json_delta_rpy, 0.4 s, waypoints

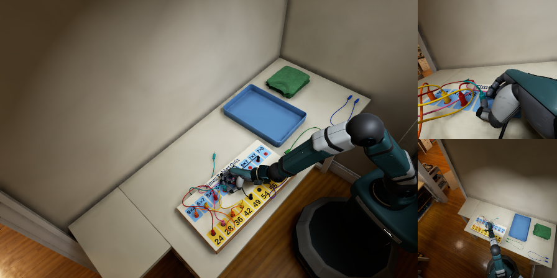R 598 -345 62, 78 8 -62, 17 -98 9, 4, tips 20 32 108, 18 59 107, 7 43 68. Base. Camera 826 134 1098, -22 -57 -79, -89 46 -8

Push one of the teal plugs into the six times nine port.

{"arm": {"position": {"x": 7.0, "y": 5.4, "z": 8.5}, "rotation": {"roll": 4.2, "pitch": 2.7, "yaw": -0.2}, "grip": 0.00, "thumb": {"thumb_x": -0.5, "thumb_y": 20.0, "thumb_z": -11.4}, "index": {"index_x": 3.4, "index_y": -17.2, "index_z": -8.8}, "middle": {"middle_x": -0.4, "middle_y": 0.5, "middle_z": 0.4}}}
